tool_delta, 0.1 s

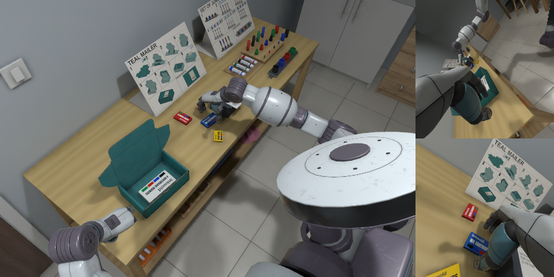R 34 1091 1003, -1 100 0, -73 -1 68, 83, tips 21 6 153, 30 109 154, 6 110 154. L -262 949 378, -25 94 24, -68 0 -73, 30, tips 21 -33 153, 30 -83 154, 5 -83 154. Base. Camera 1920, 2 79 62, 100 -2 0

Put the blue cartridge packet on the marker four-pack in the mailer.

R500500503500500500498t500503500i500498500m500499500 L500500500t500500500i500499500m501499500 B500500500
